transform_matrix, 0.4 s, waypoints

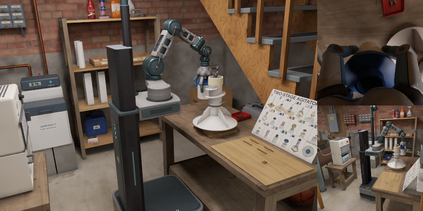R 475 160 216, 1 0 -100, -78 -62 -1, 92, tips 0 -55 157, 55 0 157, 0 56 157, -56 0 157. Base. Camera -532 -1426 712, 36 88 -31, 92 -39 -5
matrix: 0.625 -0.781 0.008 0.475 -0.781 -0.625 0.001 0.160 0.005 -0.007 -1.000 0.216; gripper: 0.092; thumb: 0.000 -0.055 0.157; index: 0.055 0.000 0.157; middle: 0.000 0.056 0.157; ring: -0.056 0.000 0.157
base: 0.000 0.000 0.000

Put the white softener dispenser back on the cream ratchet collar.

matrix: 0.623 -0.782 0.001 0.459 -0.782 -0.623 -0.001 0.102 0.001 0.000 -1.000 0.359; gripper: 0.077; thumb: 0.000 -0.033 0.152; index: 0.022 0.000 0.149; middle: 0.000 0.024 0.150; ring: -0.023 0.000 0.149
